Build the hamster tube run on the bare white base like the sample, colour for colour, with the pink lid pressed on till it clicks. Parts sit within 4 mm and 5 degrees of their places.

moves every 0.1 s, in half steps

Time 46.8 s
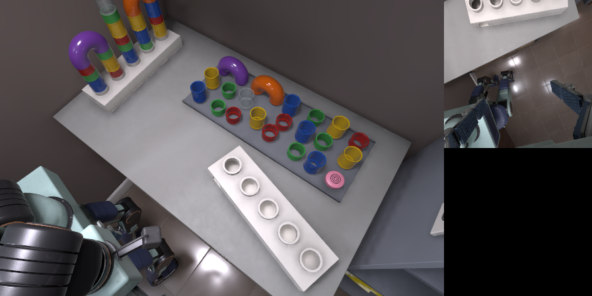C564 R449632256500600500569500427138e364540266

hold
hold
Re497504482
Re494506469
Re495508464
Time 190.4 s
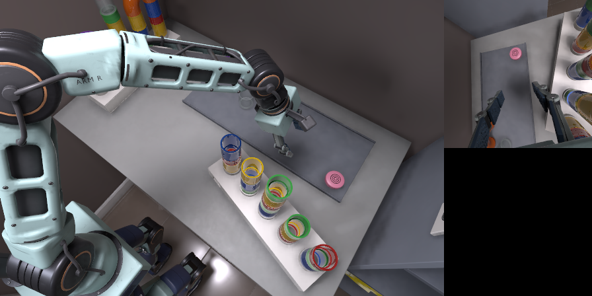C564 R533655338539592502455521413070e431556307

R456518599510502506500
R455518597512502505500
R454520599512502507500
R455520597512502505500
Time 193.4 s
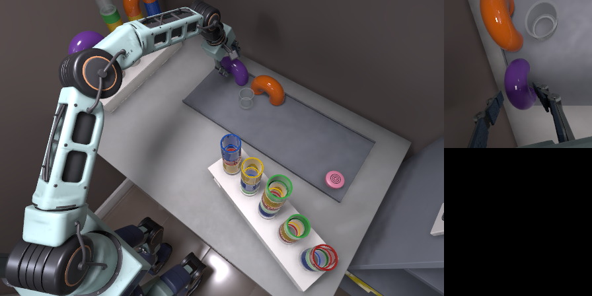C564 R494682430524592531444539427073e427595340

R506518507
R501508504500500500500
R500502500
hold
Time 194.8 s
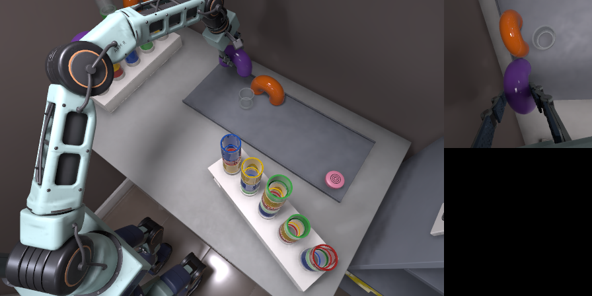C564 R497664424524592531444540427054e427583335

R533460406498506501500
R537470405498506501500
R535474404498506501500
R536474402498506501500
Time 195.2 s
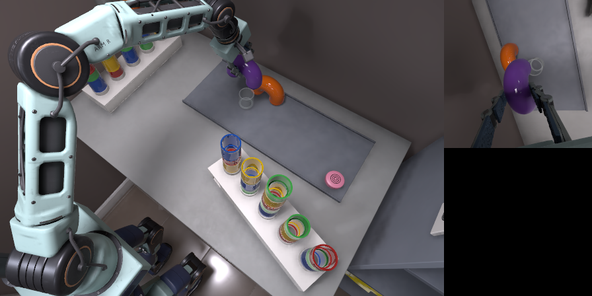C564 R504658406525592530441539429054e426569324

R536474402500506500500
R537476403
R536474402498504501500
R536474402498506501500
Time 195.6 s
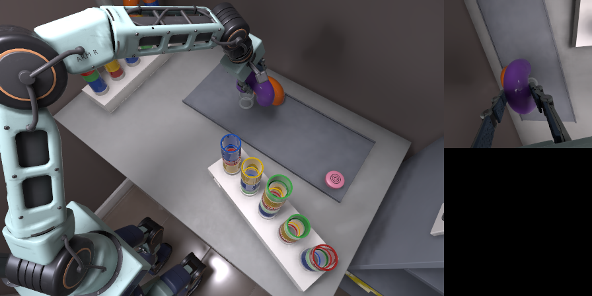C564 R513652382526592530439540432054e427558312

R534474402498506501500
R535474404498504501500e503476458
R537474403498504501500
R537476403498506501500
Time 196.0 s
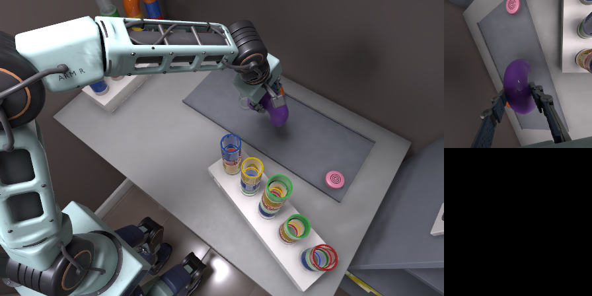C564 R520646361527592528436539434054e428552302

R536474402500506500500
R535474404500504500500
R535474404500504500500
R537476403498506501500
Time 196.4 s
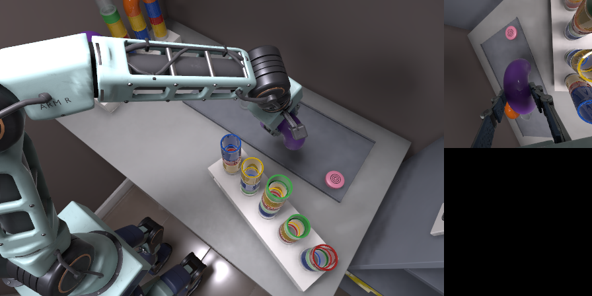C564 R528640339528592528434540436054e430548292

R535476404498506501500
R535476406
R537474403500504500500
R537474403500506500500
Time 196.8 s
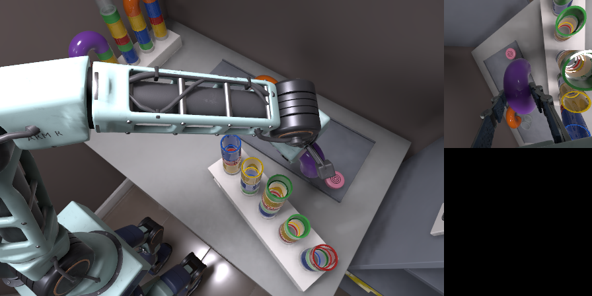C564 R536635318529592526432539438054e433546285

R536474402500506500500
R535476406500504500500
R537476403498506501500
R535476404498506501500
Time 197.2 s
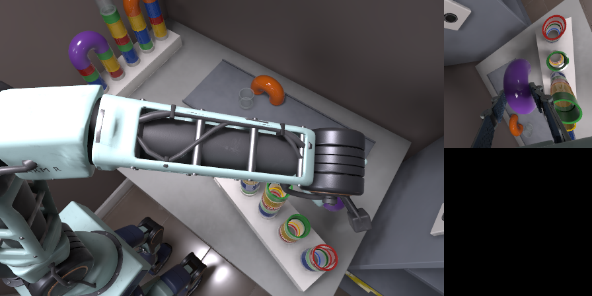C564 R543630300530592526430539441054e437546280

R536480402500506500500
R533490406500506500500
R528512426
R517532454499504498500
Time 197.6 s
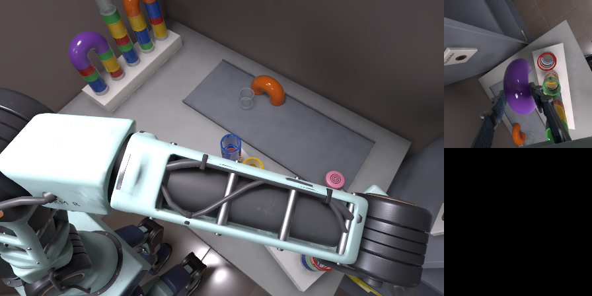C564 R551628277530592524427539444054e445548277

R507526480
R500508494
R500498500
hold
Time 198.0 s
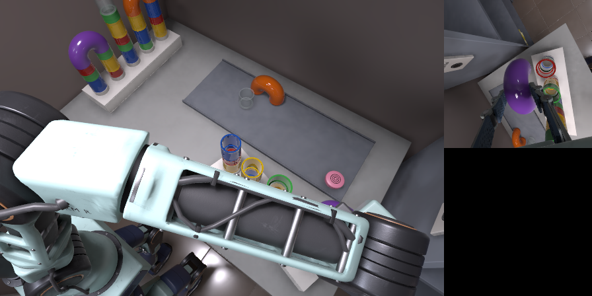C564 R552631275531592524427539445054e446549277

R498500499
R482506494
R464512491
R453514486500502500500
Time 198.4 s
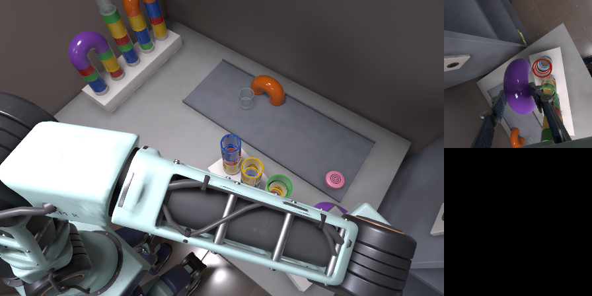C564 R548633274532592524427539445054e443547275

R446516483
R453514486
R466510490501500502500
R482510494
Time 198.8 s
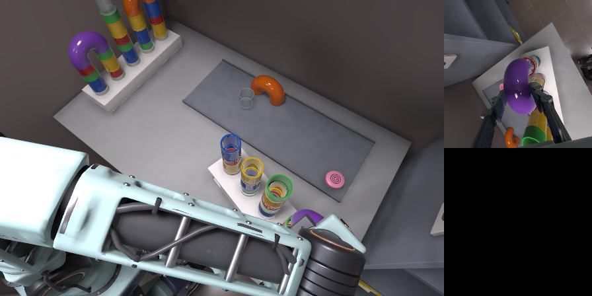C564 R539635271532592523426540445054e434544271

R495510497
R500508500
R500508500
R500510500e504502509
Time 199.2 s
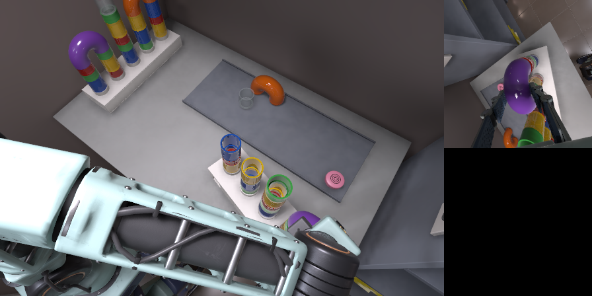C564 R537638270531592523426539445054e435544271

R500512500
R500514500
R500516500
R500510500
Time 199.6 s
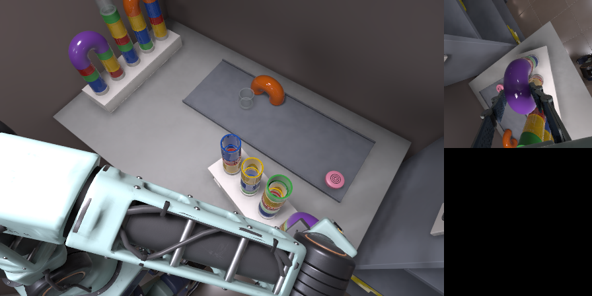C564 R538640270531592523426539445054e436544273

hold
hold
R500500500500500500500
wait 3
R500500500500500500518
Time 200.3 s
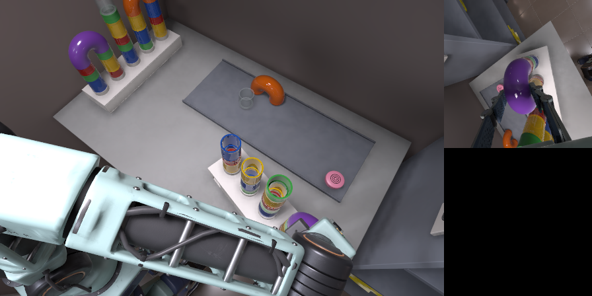C564 R538641270532592524426540446054e436544273

R500502500
R500504500
hold
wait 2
R499498498
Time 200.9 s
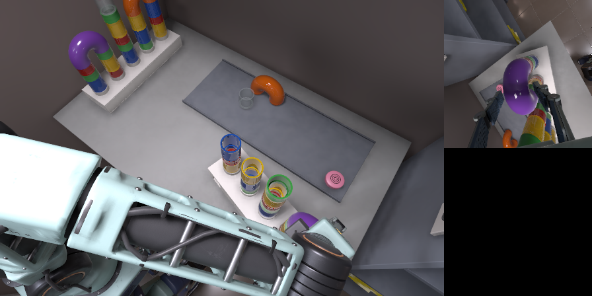C564 R538641270532592524426540446072e436544273

R492476494
R484446488
R480420487
R487406489501500502500
